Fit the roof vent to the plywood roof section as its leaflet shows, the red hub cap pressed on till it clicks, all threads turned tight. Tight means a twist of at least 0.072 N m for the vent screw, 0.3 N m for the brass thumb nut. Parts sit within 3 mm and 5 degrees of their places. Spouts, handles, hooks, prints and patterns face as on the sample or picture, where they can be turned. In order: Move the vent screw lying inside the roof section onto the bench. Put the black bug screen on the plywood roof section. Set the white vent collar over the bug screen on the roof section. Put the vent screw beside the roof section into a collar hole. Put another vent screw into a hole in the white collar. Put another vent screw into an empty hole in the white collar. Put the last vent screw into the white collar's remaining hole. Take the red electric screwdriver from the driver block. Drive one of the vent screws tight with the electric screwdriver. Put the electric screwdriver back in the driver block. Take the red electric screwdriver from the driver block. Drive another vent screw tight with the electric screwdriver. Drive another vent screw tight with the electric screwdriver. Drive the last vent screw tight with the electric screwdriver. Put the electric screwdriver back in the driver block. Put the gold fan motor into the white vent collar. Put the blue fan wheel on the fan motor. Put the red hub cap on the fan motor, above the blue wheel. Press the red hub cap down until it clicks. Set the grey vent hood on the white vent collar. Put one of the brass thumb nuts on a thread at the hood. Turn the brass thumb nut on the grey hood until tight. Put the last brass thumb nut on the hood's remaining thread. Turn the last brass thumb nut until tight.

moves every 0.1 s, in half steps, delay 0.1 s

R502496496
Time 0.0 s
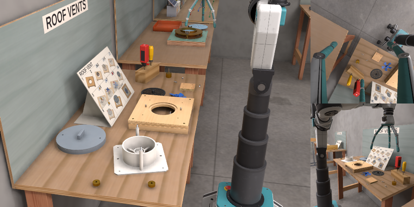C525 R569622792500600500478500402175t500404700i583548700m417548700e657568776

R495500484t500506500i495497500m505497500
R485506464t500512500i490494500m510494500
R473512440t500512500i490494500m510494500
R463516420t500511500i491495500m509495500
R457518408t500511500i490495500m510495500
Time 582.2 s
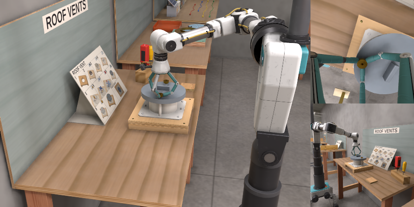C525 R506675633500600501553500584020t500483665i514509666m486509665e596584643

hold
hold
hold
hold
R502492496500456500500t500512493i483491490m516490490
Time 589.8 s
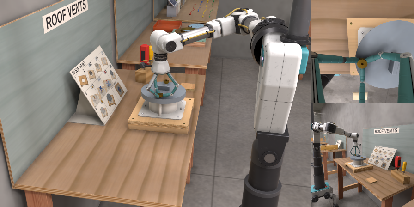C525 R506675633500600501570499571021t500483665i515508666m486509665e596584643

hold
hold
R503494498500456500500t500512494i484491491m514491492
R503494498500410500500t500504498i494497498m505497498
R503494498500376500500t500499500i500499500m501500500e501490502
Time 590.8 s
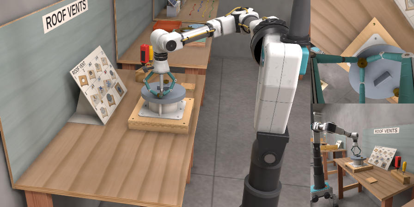C525 R506674633500600501485499599026t500480665i517511667m484510666e596583643

R502498496500356500500t500500501i502501501m498501501
R503498498500356500500t500500501
R503498498502356499500t500499502m498501502
R500496497502356499500
R500496497502356499500
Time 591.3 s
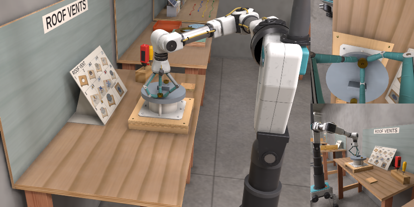C525 R506674633499600501405499531031t500478667i519511667m481511667e596584643

R500496497500358497500t500499500i501501500m499500500e498492501
R503498498502358499500
R500496497502356499500
R502498496502356499500
R500496497502356499500
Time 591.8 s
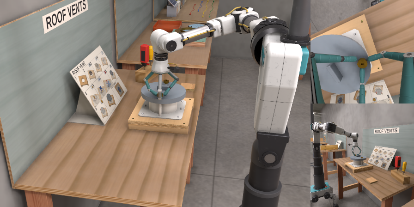C525 R506674633499600501422500437034t500477667i520512667m480511667e596583644

R500498497502356499500
R502496499502356499500
R503498498500356497500
R503498498500358497500
R502498496502358499500
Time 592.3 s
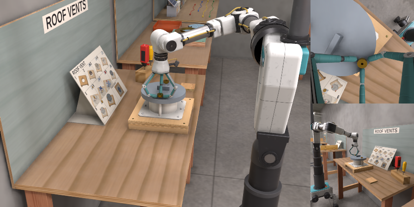C525 R506674633500600501511501401034t500477667i520512667m480511667e596583643

R500496497500356500500
R500496497500356500500e503496500
R502496499500356500500
R500498497502356499500
R502498496502364499500
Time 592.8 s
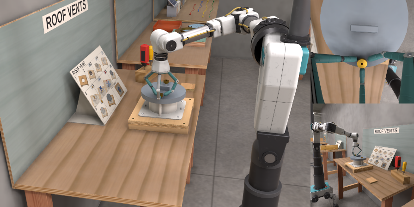C525 R506674633499600500590501456034t500477667i520512667m480511667e596583643

R502498496502402499500
R503496498500444500500
hold
hold
hold
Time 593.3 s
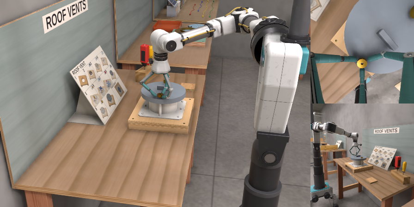C525 R506674633500600501600500507034t500477667i520512667m480511667e596583643

R500498497
hold
Rt500505500i496498500m504498500
R500498497
R499500496500524500500t500505500i496498500m504498500
R502498496500566500500t500502499i498498499m502498499
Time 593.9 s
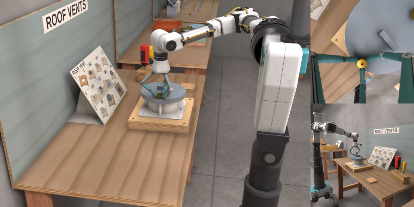C525 R506675633500600501600500505026t500481667i517510667m483510667e596583643

R502498496500606500500t500511493i487492492m513492492
R503498498501630502500t500519487i477487485m522487485e498494501
R502498496501638502500t500517489i479489487m520488487
R502496496501642502500t500515491i481491489m517489489
R503494498500644503500t500516491i480490488m519488489
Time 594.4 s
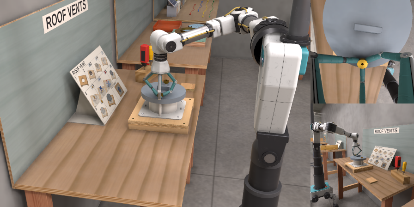C525 R506675633500600501571501430021t500483665i515508665m486509665e596583644

R503494498498644501500t500517489i478489486m520487487
R502494496498644501500t500519488i476488485m522487485
R502494496500644500500t500518489i477489486m521487486
R502494496501644502500i478489486
R502494496501644502500t500517490i479489487m521487487
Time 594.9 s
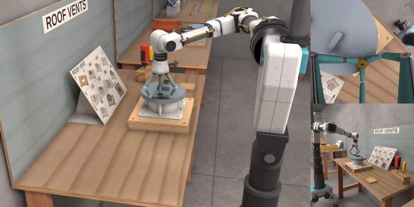C525 R506675633500600500489500401020t500484665i515508665m486508665e596583643

R502494496501644502500
R502494496500644503500t500516490m520488487e503496500
R502494496500644503500
R502494496500644503500t500516491i480490488m520488488
R502494496500644500500
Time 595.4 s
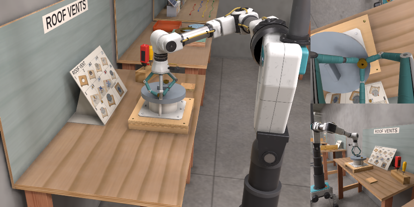C525 R506675633499600501406500465020t500484665i515508665m486508665e596583643

R502494496500644500500
R502494496500644500500
R502494496501644502500
R500494497501644502500
R500494497500644503500e500498500
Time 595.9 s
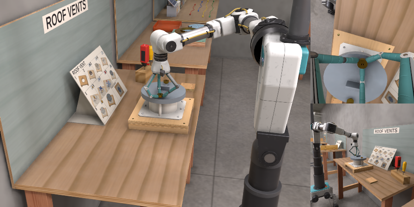C525 R506675633500600501420499560020t500484665i515509665m486508666e596584643

R500494497500644503500
R500494497500644503500
R500494497498644501500
R500494497498644501500t500515492m519489488
R500494497500644500500
